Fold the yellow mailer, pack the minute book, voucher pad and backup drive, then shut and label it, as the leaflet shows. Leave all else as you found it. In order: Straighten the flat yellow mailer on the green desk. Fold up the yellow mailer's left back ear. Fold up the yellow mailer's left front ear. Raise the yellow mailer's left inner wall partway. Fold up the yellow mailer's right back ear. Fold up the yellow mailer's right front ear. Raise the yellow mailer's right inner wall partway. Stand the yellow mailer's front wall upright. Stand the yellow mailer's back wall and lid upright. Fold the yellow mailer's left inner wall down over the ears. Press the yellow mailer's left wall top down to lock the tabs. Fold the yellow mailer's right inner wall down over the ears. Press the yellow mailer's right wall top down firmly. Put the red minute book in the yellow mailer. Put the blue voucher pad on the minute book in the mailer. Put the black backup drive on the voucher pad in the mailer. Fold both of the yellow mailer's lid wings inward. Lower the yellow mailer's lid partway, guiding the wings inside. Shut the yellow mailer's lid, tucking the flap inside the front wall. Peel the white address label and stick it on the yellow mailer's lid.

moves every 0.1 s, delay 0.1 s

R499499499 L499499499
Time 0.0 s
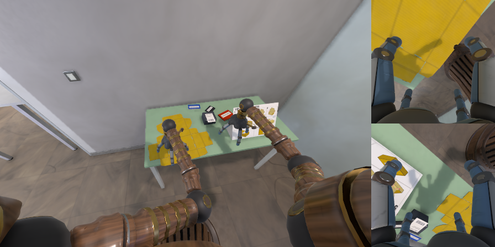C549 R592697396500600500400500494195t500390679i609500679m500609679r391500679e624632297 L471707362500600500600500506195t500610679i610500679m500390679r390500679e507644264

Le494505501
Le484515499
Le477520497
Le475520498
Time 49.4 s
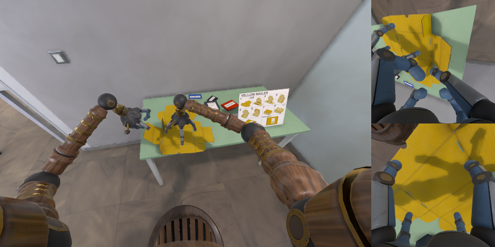C549 R489681389497600503486497599195t500390679i609500679m500609679r391500679e580620335 L430657379538590520446539426014t500500679i534500632m500466632r466500632e355629278

R533489504503485506500e537497489 L521497500493488506500
R534489504504484507500 L522497501493488506500
R534490504504483507500 L521497501493488506500
R534491505504484506500 L521498501493488506500
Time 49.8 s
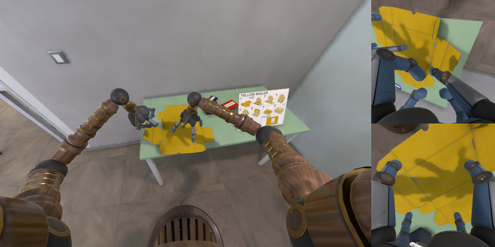C549 R502676391487599507464489593195t500390679i609500679m500609679r391500679e595620329 L438656380527595515458526413014t500500679i534500632m500466632r466500632e359625289

R534490505503484506500 L521498501493488506500e516487531
R533490505503484507500 L521498501493488505500e516485530
R534490505504484507500 L521498501493488505500e515480530
R533490505504484506500 L520497501493488505500e513474531
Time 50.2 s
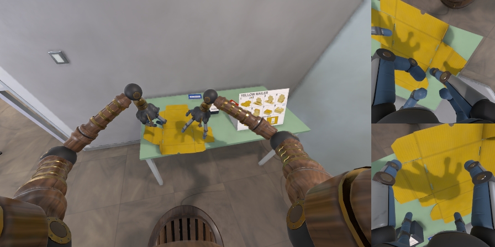C549 R516672393475597507444479580195t500390679i609500679m500609679r391500679e610620321 L446655380516598509474513404014t500500679i534500632m500466632r466500632e365619302

R531491505504485506500 L519497501493489505500e512471530
R523493504503489505500 L515498501495492504500e510476523
R516495502502493503500 L510499500497494502500e507484515
R507497500 L504499499
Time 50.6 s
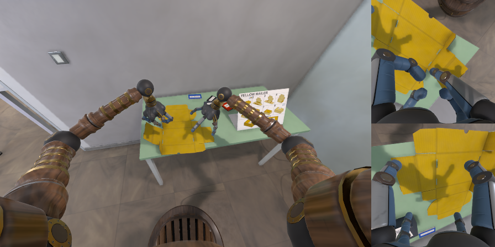C549 R527668395466594507431470566195t500390679i609500679m500609679r391500679e619619314 L453654381508600502488503401014t500500679i534500632m500466632r466500632e369608313

R501499499500499500500 L500499499500499500500
hold
L499500499
hold
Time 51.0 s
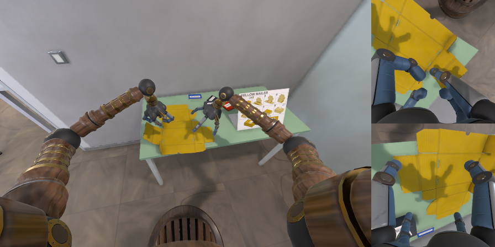C549 R529668396465593506430469565195t500390679i609500679m500609679r391500679e621619313 L454654381508600501490502401014t500500679i534500632m500466632r466500632e370606315

hold
L499499498
hold
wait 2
Rt500508503i497500502m500497502r503500501
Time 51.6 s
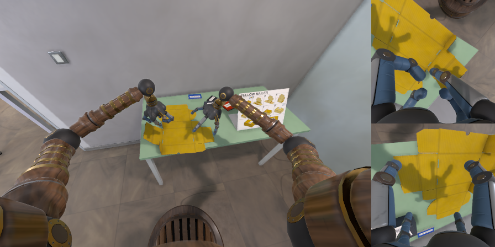C549 R529668396465594506430470565195t500390679i609500679m500609679r391500679e621619313 L454654381508600501490502401014t500500679i534500632m500466632r466500632e370606315

Rt500539511i478501508m500478508r519501507
Rt500577509i449503512m499451512r546502512
Rt500604491i437505509m499437509r559503510
Rt500598469i445504503m499444503r554503504
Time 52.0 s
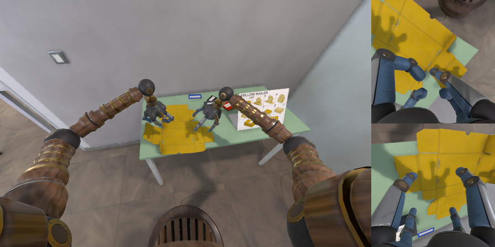C549 R528668396465594506430470565110t500448691i577502689m500578689r419501689e620619313 L454654381508600501490502401014t500500679i534500632m500466632r466500632e370606315

Rt500559472i470502499m500470500r533502500
Rt500524485i488501499
Rt500503498i496500499m500496499r507500499
Rt500493505i493498491m500489490r509499490
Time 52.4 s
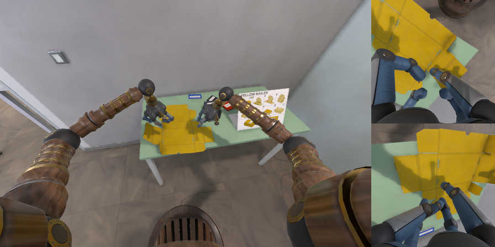C549 R528668396465594506430470565000t500525663i537505690m499538691r461504691e621619313 L454654381508600501490502401014t500500679i534500632m500466632r466500632e370606315

Rt500484511i491496471m500491470r510497471
Rt500480513i499496451m501496451r502497450
Rt500485509i507497457m501505452r494498457
Ri510498473m501503471r490499473
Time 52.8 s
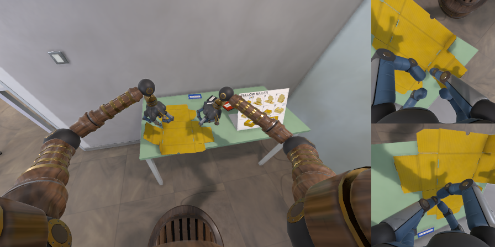C549 R528668396465594506430470565000t500509674i525501651m500527653r475501650e621619313 L454654381508600501490502401014t500500679i534500632m500466632r466500632e370606315

Rt500494503i506499490m500507490
Ri503500496m500504496r496500496
Ri501500498r498500498
Lt500506503i501500505m500498505r499500505
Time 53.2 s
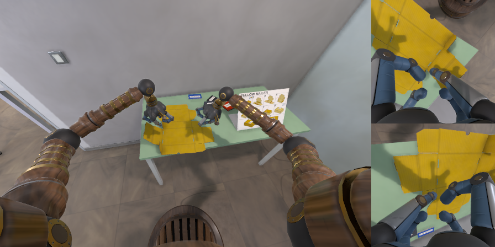C549 R528668396465594506430470565013t500501678i534500633m500534633r466500633e621619313 L454654381508600501490502401014t500500679i534500632m500466632r466500632e370606315

Lt500532511i512500525m500488525r488500525
Lt500571511i540500544m500460544r460500544
Lt500584501i559500539m500441539r441500539
Lt500575489i556500520m500444520r444500520
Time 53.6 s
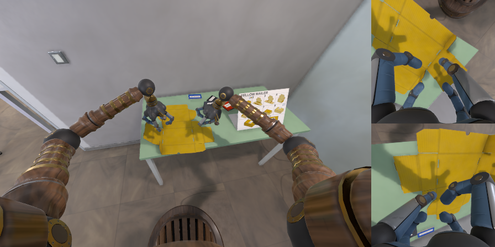C549 R528668396465594506430470565014t500500678i534500632m500534632r466500632e621619313 L454654381508600501490502401090t500552691i559500670m500441670r441500669e370606315

hold
Li519500498m500481498r481500499
hold
Lt500502499
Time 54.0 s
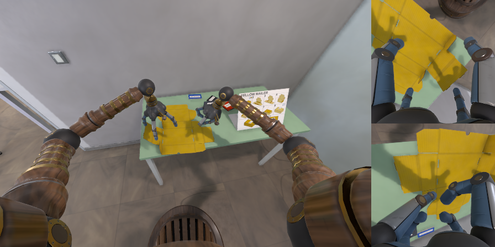C549 R528668396465594506430470565014t500500678i534500632m500534632r466500632e621619313 L454654381508600501490502401195t500609679i606500680m500394679r393500679e370606315

Lm500498500
Lt500500499
R501500501502500501500 L503502499t500499500
R504502505504499502500 L508508501500499501500
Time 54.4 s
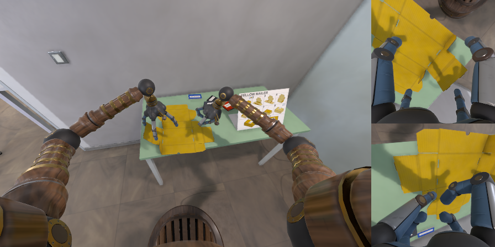C549 R529668396465593507430469565014t500500678i534500632m500534632r466500632e621619313 L454654381508600501490502401195t500610678i609500679m500390679r390500679e370606315

R507506511507498504500 L516516503499497502500
R511510518510497507500e504512486 L524525505499495502500
R514512523513497508500e504516482 L529531507500494503500
R515512525515497509500e502520479 L531533507501494503500
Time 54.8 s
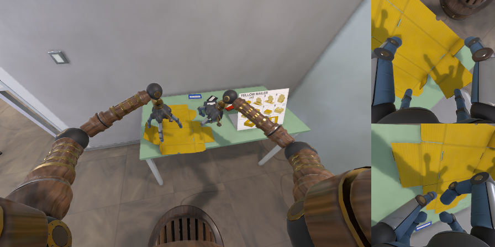C549 R532671403458589516431457558014t500500678i534500632m500534632r466500632e622623308 L462663383505600500495500400195t500610679i609500679m500390679r390500679e376609318

R514513524515497509500 L532532507501494503500
R513512523514497509500 L530532506500494503500
R511510520512497508500 L525527505500495502500e528506511
R508507515510498506500 L518520504501497501500
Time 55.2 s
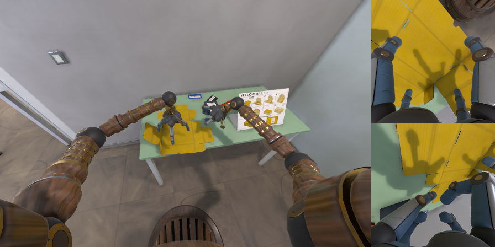C549 R537677414445578530435438544014t500500678i534500632m500534632r466500632e622631300 L475678386500600499504499400195t500610679i609500679m500390679r390500679e389614323

R504504508506499503500 L510510502501498501500
R500501502503500501500 L503504500
hold
hold
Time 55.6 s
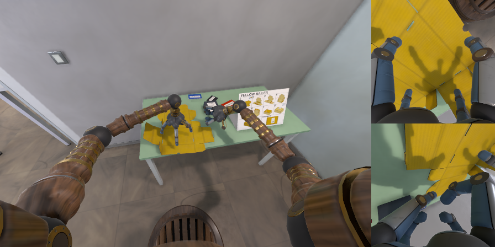C549 R539679417441573535437432537014t500500678i534500632m500534632r466500632e621635296 L479682387499600500507500400195t500610679i609500679m500390679r390500679e395615326

hold
hold
hold
R499498498
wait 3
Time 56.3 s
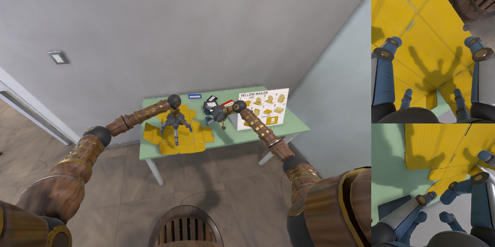C549 R539678417442573535437432538014t500500678i534500632m500534632r466500632e621636296 L479682387499600500507500400195t500610679i609500679m500390679r390500679e395615325

L499508501
L499518503
L499525503
L499527504
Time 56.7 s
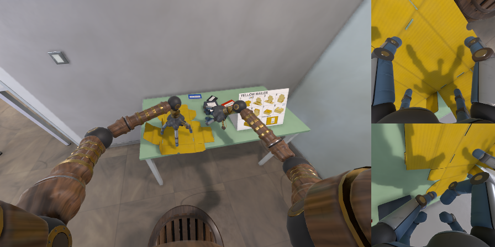C549 R539678417442573535437432538014t500500678i534500632m500534632r466500632e621636296 L479687389499600500507500400195t500610679i609500679m500390679r390500679e396617325

L499523502e507507499
L499515500e503504499
L499511499e503504499
L499511499e504504499
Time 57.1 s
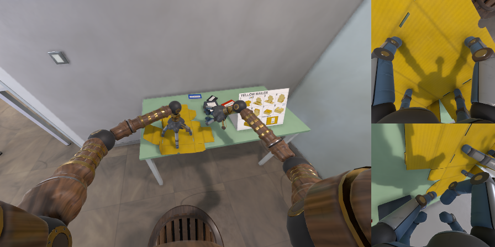C549 R539678417442573535437432538014t500500678i534500632m500534632r466500632e621635296 L479696390499600500507500400195t500610679i609500679m500390679r390500679e398620324

L499511499
L499514499
L499517498
L499519498t500499501
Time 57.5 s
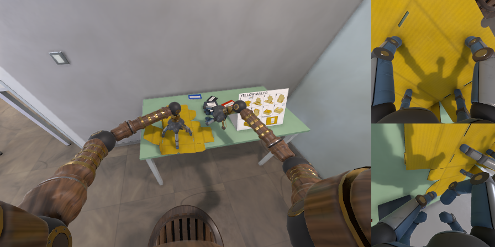C549 R539678418442573536437432537014t500500678i534500632m500534632r466500632e621636297 L479698391500600500507500400195t500611678i610500678m500390679r390501679e398621325

L499520498r501499500
hold
Lt500498501r501498500
hold
R498502501 Li500498501r501497501
R494513505 L499519497t500497502
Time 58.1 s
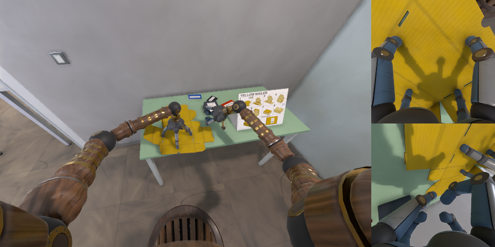C549 R539678419442573536437432537014t500500678i534500632m500534632r466500632e621636298 L479698392500600500507500400195t500611678i610501679m500391679r390501678e399621325

R490526508 Lm501499500r502497501
R489532508e487506506 L499518498t500497501
R489531505 Li499498500
R491527502 Lt500496501r502497501
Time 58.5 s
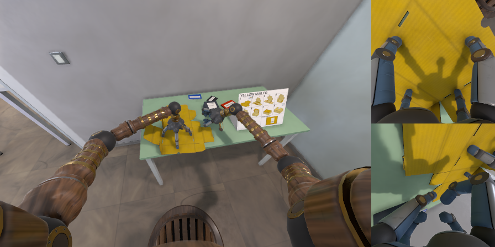C549 R536688421441573535437432537014t500500678i534500632m500534632r466500632e616638300 L479698392500600500507500400195t500611679i610501679m500391679r390501679e399621325

R492522500 Li499497500
R493514499
R493507499 Lm501499500
R493503500 Lt500495502
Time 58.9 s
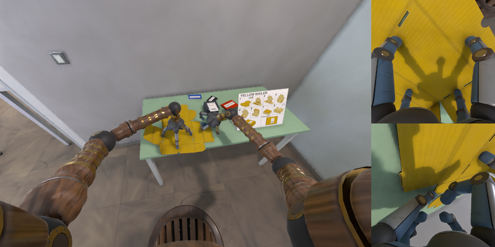C549 R532698421441573535437432537014t500500678i534500632m500534632r466500632e612641300 L479698391500600500507500400195t500611678i610500679m500390679r390500679e399621325

R493501500 Lr503497501
hold
Rt500499501
Rt500498501 Lt500495502
